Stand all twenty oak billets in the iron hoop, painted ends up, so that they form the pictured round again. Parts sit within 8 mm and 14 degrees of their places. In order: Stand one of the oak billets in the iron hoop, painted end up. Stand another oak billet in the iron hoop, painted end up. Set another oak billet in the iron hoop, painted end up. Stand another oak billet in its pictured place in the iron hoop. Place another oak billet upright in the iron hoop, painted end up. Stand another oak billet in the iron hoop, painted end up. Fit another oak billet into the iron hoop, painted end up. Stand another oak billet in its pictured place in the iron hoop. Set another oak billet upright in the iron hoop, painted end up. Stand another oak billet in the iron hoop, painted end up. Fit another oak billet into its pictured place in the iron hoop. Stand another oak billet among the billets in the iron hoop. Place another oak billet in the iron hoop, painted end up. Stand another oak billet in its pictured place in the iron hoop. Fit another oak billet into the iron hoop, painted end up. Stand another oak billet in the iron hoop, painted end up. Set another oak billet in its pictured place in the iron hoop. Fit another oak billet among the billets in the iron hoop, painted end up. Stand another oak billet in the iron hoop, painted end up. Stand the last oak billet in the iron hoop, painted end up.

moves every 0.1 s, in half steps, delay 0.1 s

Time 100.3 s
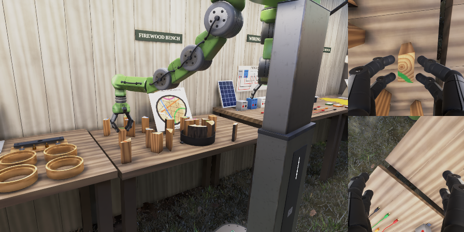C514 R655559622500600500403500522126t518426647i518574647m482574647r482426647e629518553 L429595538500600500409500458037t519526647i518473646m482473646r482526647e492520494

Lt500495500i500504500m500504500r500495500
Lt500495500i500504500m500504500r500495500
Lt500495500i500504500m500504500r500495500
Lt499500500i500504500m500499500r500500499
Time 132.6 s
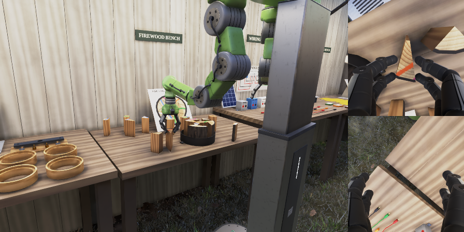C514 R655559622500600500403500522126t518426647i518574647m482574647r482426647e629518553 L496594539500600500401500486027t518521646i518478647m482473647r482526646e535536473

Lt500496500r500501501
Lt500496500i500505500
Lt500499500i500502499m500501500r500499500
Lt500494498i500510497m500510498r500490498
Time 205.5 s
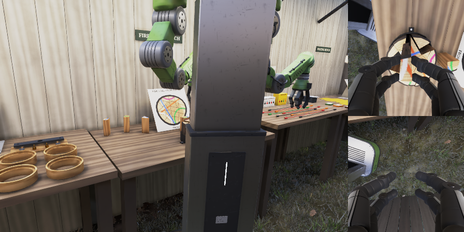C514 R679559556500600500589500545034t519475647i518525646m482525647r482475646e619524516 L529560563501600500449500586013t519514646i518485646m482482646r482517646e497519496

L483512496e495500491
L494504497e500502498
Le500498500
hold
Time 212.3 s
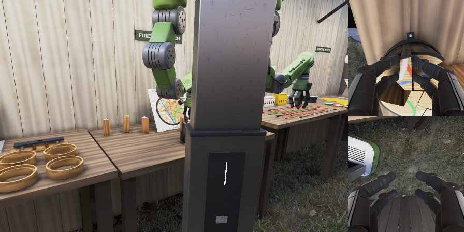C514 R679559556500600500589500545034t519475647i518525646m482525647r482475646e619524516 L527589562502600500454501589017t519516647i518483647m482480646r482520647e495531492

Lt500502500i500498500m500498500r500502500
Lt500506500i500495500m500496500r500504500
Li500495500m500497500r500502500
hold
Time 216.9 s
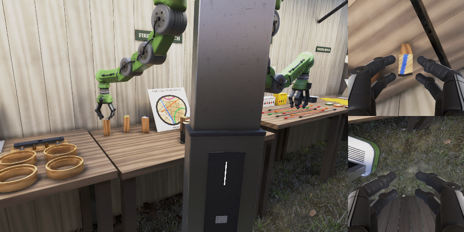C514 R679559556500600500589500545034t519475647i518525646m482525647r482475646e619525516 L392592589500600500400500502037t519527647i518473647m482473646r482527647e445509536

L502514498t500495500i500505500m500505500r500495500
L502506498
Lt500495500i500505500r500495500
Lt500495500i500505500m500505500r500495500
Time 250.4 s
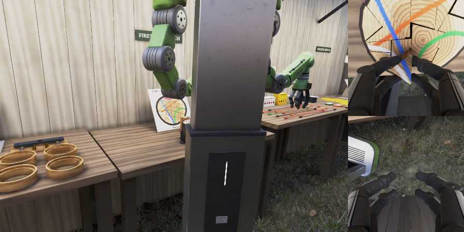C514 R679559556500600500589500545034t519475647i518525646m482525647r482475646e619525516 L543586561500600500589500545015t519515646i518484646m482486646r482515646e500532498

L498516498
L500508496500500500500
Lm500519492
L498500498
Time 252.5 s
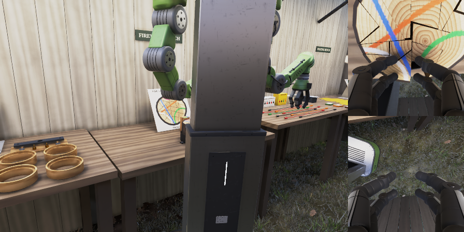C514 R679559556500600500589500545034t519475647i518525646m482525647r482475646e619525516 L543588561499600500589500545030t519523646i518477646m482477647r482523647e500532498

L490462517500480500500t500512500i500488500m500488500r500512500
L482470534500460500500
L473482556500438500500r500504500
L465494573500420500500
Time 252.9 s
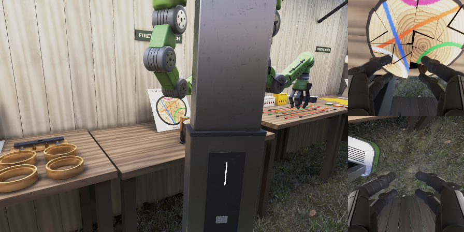C514 R679559556500600500589500545034t519475647i518525646m482525647r482475646e619525516 L541580567500600500578500563054t519535646i518466646m482466647r482534647e502531503

L460500582500410500500
L460498584502408500500
L458498584502410500500
L458498584502412500500
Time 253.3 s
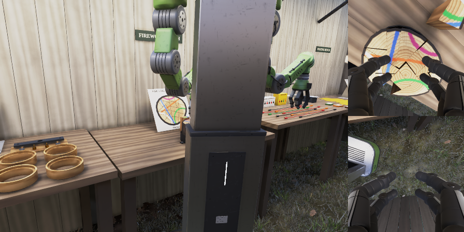C514 R679559556500600500589500545034t519475647i518525646m482525647r482475646e619525516 L532580585500600500521500598055t519536646i518465646m482465647r482535647e504530517

L460498584500412500500
L461500579500416502500
L463508573502424502500
L469516560504438500500
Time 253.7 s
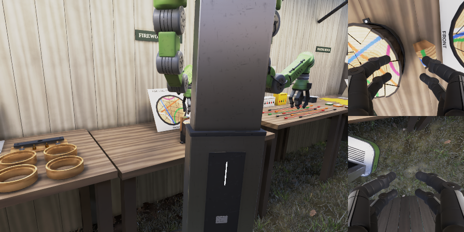C514 R679559556500600500589500545034t519475647i518525646m482525647r482475646e619525516 L524581604500600499457501590055t519536646i518465646m482465647r482535647e504527532

L479520539504458500500
L490520517502478500500
L496512502
hold
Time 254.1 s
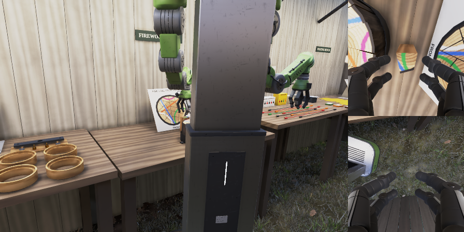C514 R679559556500600500589500545034t519475647i518525646m482525647r482475646e619525516 L520585612500600499434501575055t519536646i518465646m482465647r482535647e504526536

hold
L500498498
L498500498
L498510498
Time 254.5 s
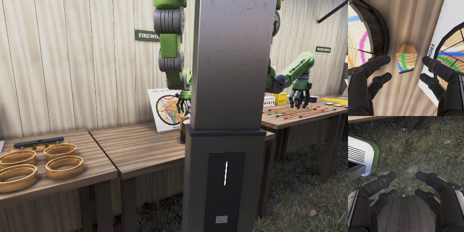C514 R679559556500600500589500545034t519475647i518525646m482525647r482475646e619525516 L520585612500600500434500575055t519536646i518465646m482465647r482535647e504526536

L498520498
L500526498
L500530498
L498526498
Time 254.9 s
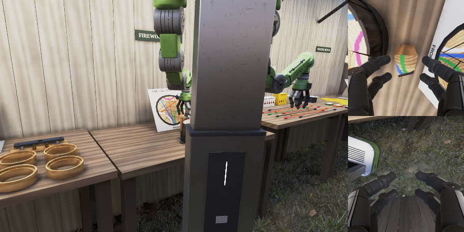C514 R679559556500600500589500545034t519475647i518525646m482525647r482475646e619525516 L520590612500600500434500575055t519536646i518465646m482465647r482535647e504527536

L498520496t500498500i500502500m500503500r500497500
L498510496t500495500i500505500m500505500r500495500
Lm500505500r500495500
Lt500495500i500505500m500505500r500495500
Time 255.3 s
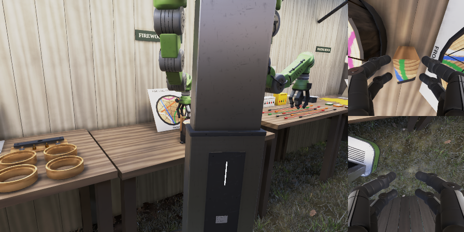C514 R679559556500600500589500545034t519475647i518525646m482525647r482475646e619525516 L520594612500600500434500575050t519533646i518467646m482468647r482532647e504527536

Lt500495500i500504500m500506500r500495500
Lt499500500i500504500r500495500
Lt500501500i500499500m500506500r500495500
Lm500506500r500495500
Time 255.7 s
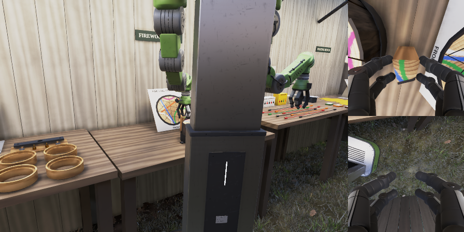C514 R679559556500600500589500545034t519475647i518525646m482525647r482475646e619525516 L520594612500600500434500575045t518531647i518470647m482473647r482527647e504527536

Li500499500m500506500r500494500
Lt500497500i500504500m500504499r500495499
Lt500491498i500513497m500512496r500487496
L500500498t500485496i500521494m500520492r500479492
Lt500485495i500522493m500523491r500477491
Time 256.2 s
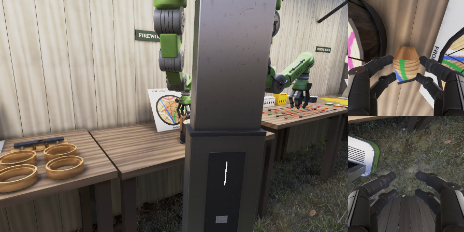C514 R679559556500600500589500545034t519475647i518525646m482525647r482475646e619525516 L520594612500600500434500575042t518529646i518471646m482477647r482524647e504527536

Li500521494
L498498498t500486496m500522492
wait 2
L498482498
L498460498
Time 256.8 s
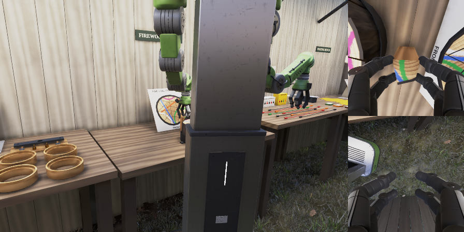C514 R679559556500600500589500545034t519475647i518525646m482525647r482475646e619525516 L520593612500600500434500575042t518529646i518471646m482477646r482524646e504527536

L498420498
L500386496
L503374492500504500500
L508382485500514500500
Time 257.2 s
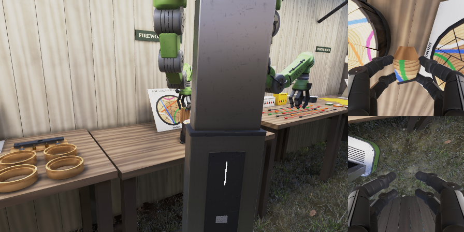C514 R679559556500600500589500545034t519475647i518525646m482525647r482475646e619525516 L520572611500600501435500576042t518529646i518471646m482477646r482524646e504523536

L520416467498534500500
L532452448498556502500
L542480430498572502500
L547494422498582500500
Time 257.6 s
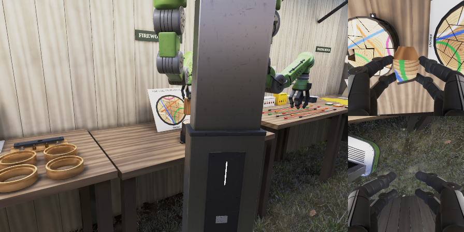C514 R679559556500600500589500545034t519475647i518525646m482525647r482475646e619525516 L527560601500600501469499595042t518529646i518471646m482477646r482524646e506519529

L548500417498586500500
L548500417498588500500
L549498419498588500500
L549498421498590500500
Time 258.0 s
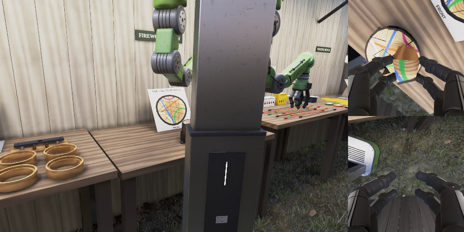C514 R679559556500600500589500545034t519475647i518525646m482525647r482475646e619525516 L538560583499600500534500594042t518529646i518471646m482477646r482524646e506519516

L549500419498590498500
L547500422498590498500
L542500430500580500500
L535502441500568500500
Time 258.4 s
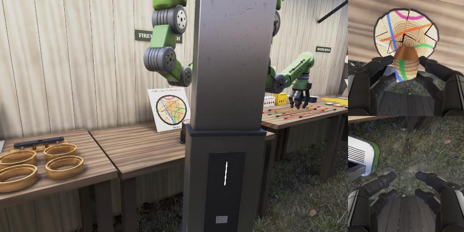C514 R679559556500600500589500545034t519475647i518525646m482525647r482475646e619525516 L549560567499600501585500553042t518529646i518471646m482477646r482524646e506518506

L521508461498544498500
L509514479498522498500
L503510492498508500500
L500502498500502500500
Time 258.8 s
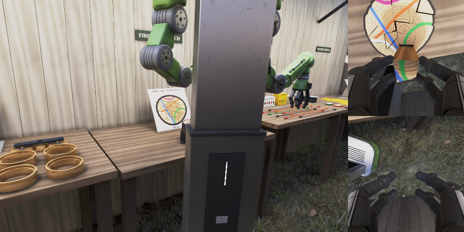C514 R679559556500600500589500545034t519475647i518525646m482525647r482475646e619525516 L552562561499600500594501533041t518529646i518471646m482477646r482524646e505518504

hold
hold
L498502498
L498508498
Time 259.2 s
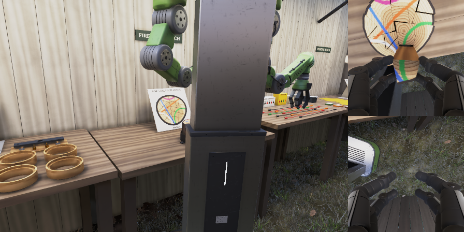C514 R679559556500600500589500545034t519475647i518525646m482525647r482475646e619525516 L552563562500600500594500533041t518529646i518471646m482477646r482524646e505519503

L498514498
L498518498
L498526498502498500500
L498532498
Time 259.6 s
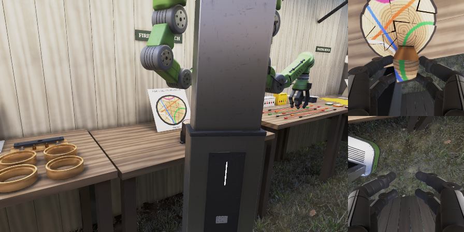C514 R679559556500600500589500545034t519475647i518525646m482525647r482475646e619525516 L552567562500600500594500533041t518529646i518471646m482477646r482524646e505521503

L498542498
L500548498
L498550498
L498546496r500479492
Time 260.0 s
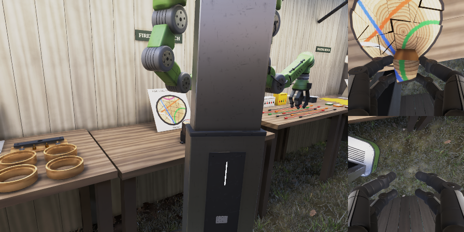C514 R679559556500600500589500545034t519475647i518525646m482525647r482475646e619525516 L552578562499600500594501534042t518529646i518471646m482477646r482524646e504526502

L498538498
L498532498
L498526498
L498522498
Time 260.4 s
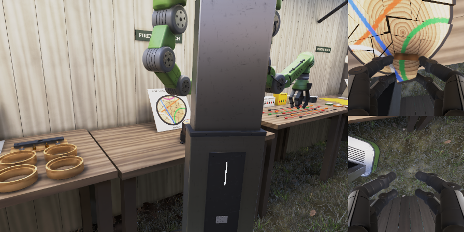C514 R679559556500600500589500545034t519475647i518525646m482525647r482475646e619525516 L552586562499600500594500534042t518529646i518471646m482477646r482524646e504529502

L498516498
L498510498
hold
hold
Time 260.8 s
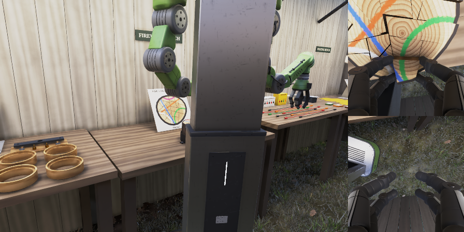C514 R679559556500600500589500545034t519475647i518525646m482525647r482475646e619525516 L552589562500600501594500534042t518529646i518471646m482477646r482524646e504530502

hold
Lt500493499i500511498m500511497r500489497
Lt500500501i500501500m500501500r500499500
Lt500501500i500499500m500499500r500501500
Lt500501500i500498500m500499500r500501500
Lt500502499i500498500m500498500r500501500
Lt500503500i500497500m500496500r500504500
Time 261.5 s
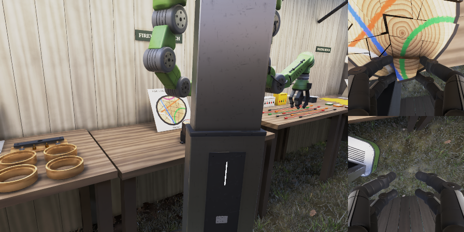C514 R679559556500600500589500545034t519475647i518525646m482525647r482475646e619525516 L552588562500600501594500534045t518531646i518469646m482475647r482525647e504530502

L498500496t500501500i500499500m500493500r500507500
hold
Lt500501500i500498500m500494500r500506500
hold
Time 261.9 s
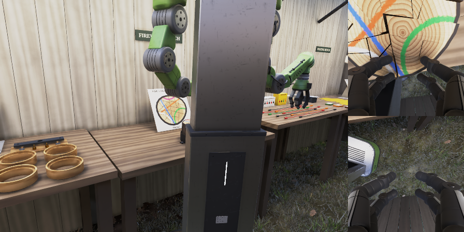C514 R679559556500600500589500545034t519475647i518525646m482525647r482475646e619525516 L552589562500600501594500534048t518532646i518468646m482469647r482531647e504530502

hold
hold
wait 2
L498482498
L494458503
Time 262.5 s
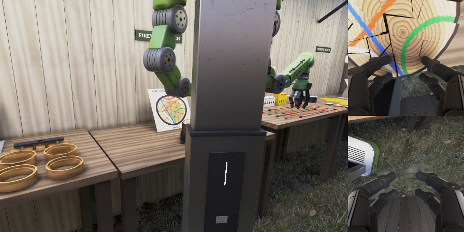C514 R679559556500600500589500545034t519475647i518525646m482525647r482475646e619525516 L552588562500600501594500534051t518534646i518466646m482466647r482534647e504529502

L480418515500494500500
L459388529500484500500
L429386549500472500500
L405404566498464500500
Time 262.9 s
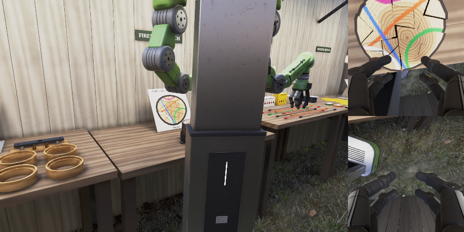C514 R679559556500600500589500545034t519475647i518525646m482525647r482475646e619525516 L546569567500600501591499541052t518534646i518466646m482466647r482534647e503522504

L388444570498460500500
L379478567500460502500
L372496558500460502500
L367500549500458502500
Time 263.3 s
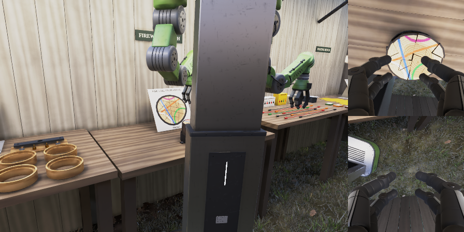C514 R679559556500600500589500545034t519475647i518525646m482525647r482475646e619525516 L522559582501600500575499566052t518534646i518466646m482466647r482534647e499517511

L365500537500458502500
L362498527500460502500
L361500513500460502500
L359500501500460502500
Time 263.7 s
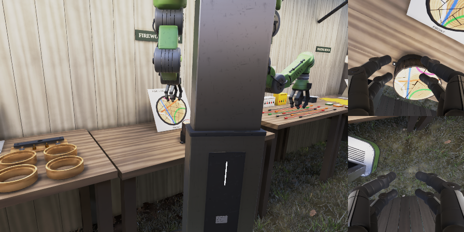C514 R679559556500600500589500545034t519475647i518525646m482525647r482475646e619525516 L493559590501600500551500586052t518534646i518466646m482466647r482534647e492517515

L359500487500460502500
L360500477500462502500
L363500465500462502500
L366500456500460502500
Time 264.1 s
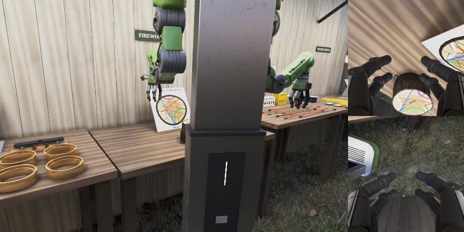C514 R679559556500600500589500545034t519475647i518525646m482525647r482475646e619525516 L463559587501600500524500597052t518534646i518466646m482466647r482534647e484516515

L370500445500460502500
L376500439500462502500
L390502439498466502500
L408500443498472502500
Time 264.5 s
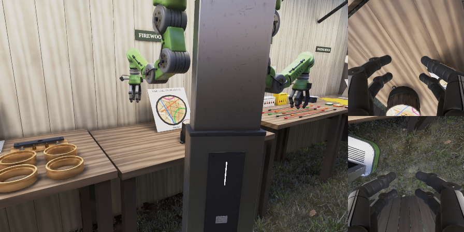C514 R679559556500600500589500545034t519475647i518525646m482525647r482475646e619525516 L436559575501600501495500600052t518534646i518466646m482466647r482534647e476516513

L441500459500480502500
L471500477500490502500
L489500491
L498500496
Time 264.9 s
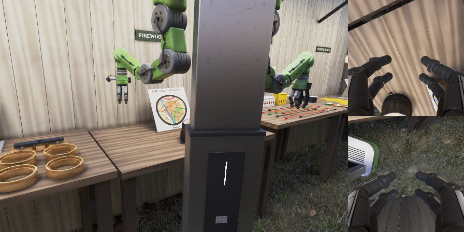C514 R679559556500600500589500545034t519475647i518525646m482525647r482475646e619525516 L424559568500600501483500599052t518534646i518466646m482466647r482534647e473516512

Le500484500
hold
L500498498500500500500
hold
